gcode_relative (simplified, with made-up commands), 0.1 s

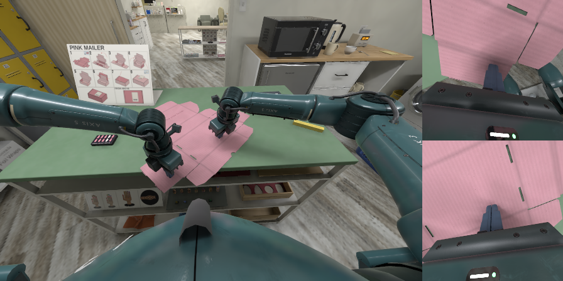R 547 -75 878, 30 10 -95, 59 -80 11, 0. L 373 114 875, 1 0 -100, -64 -77 -1, 0. Base. Head -4 45. Camera 108 -5 1289, 70 -5 -71, -7 -100 0

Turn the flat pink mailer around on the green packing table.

T1 G91 G1 X0.5 Y-1.2 Z0.0 A0.2 B0.1 C-0.2 S5.0
T2 G91 G1 X-8.5 Y-10.9 Z-2.1 A-0.1 B-0.2 C-2.3 S0.0
